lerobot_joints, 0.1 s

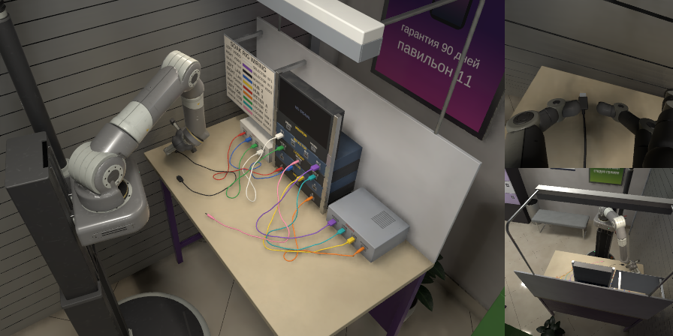R joints -35 67 12 100 -70 -36 104, 362 553 46, -19 69 -69, 92 38 13, 24, tips 0 -25 158, 30 125 157, 0 23 160, -30 125 157. Torso joints 953. Camera 146 -994 1338, 25 68 -69, 94 -35 0
{"j1.pos": -34.8, "j2.pos": 67.2, "j3.pos": 12.4, "j4.pos": 99.6, "j5.pos": -69.5, "j6.pos": -35.9, "j7.pos": 103.8, "grip.pos": 16, "thumb_x.pos": 0.0, "thumb_y.pos": -25.0, "thumb_z.pos": 157.6, "index_x.pos": 30.3, "index_y.pos": 124.6, "index_z.pos": 156.9, "middle_x.pos": 0.0, "middle_y.pos": 22.7, "middle_z.pos": 159.9, "ring_x.pos": -30.3, "ring_y.pos": 124.6, "ring_z.pos": 156.7, "t1.pos": 953.4}

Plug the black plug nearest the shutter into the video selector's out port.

{"j1.pos": -35.0, "j2.pos": 69.1, "j3.pos": 12.6, "j4.pos": 98.5, "j5.pos": -67.3, "j6.pos": -35.6, "j7.pos": 101.4, "grip.pos": 16, "thumb_x.pos": 0.0, "thumb_y.pos": -25.3, "thumb_z.pos": 157.6, "index_x.pos": 30.3, "index_y.pos": 124.4, "index_z.pos": 157.1, "middle_x.pos": 0.0, "middle_y.pos": 22.8, "middle_z.pos": 159.8, "ring_x.pos": -30.3, "ring_y.pos": 124.6, "ring_z.pos": 156.7, "t1.pos": 953.6}
